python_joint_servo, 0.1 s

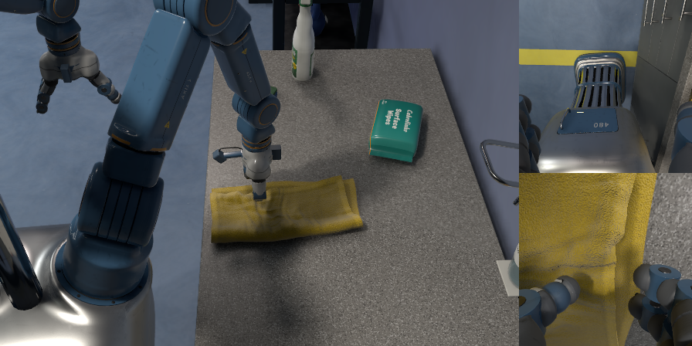R joints 7 27 -40 127 14 16 -55, 296 -409 62, 4 0 -100, 100 0 4, 42, tips 0 -33 116, 16 32 117, -15 32 118. L joints -49 31 -13 104 -11 58 134, 373 -64 260, 0 0 -100, 0 -100 0, 115, tips 0 72 116, 15 -71 117, -15 -71 117. Torso joints 288. Camera -643 -330 1036, 70 -6 -71, -10 -100 -1
right.servo_j([0.127, 0.478, -0.706, 2.218, 0.251, 0.286, -0.968])
right.gripper.move(0.042)
right.move_thumb(0.000, -0.033, 0.116)
right.move_index(0.016, 0.032, 0.117)
right.move_middle(-0.015, 0.032, 0.118)
left.servo_j([-0.864, 0.549, -0.228, 1.819, -0.186, 1.009, 2.342])
left.gripper.move(0.115)
left.move_thumb(0.000, 0.072, 0.116)
left.move_index(0.015, -0.071, 0.117)
left.move_middle(-0.015, -0.071, 0.117)
torso.move(0.288)

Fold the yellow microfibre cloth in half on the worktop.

right.servo_j([0.205, 0.521, -0.631, 2.210, 0.281, 0.236, -0.996])
right.move_index(0.016, 0.031, 0.117)
left.servo_j([-0.864, 0.547, -0.229, 1.821, -0.186, 1.009, 2.342])
